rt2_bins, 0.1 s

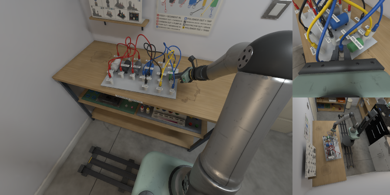R 583 175 909, 33 73 -60, 91 -41 0, 13. Base. Camera 2 173 1421, 56 19 -80, 32 -95 0

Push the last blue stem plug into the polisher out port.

0 128 128 126 128 128 128 255 128 128 128
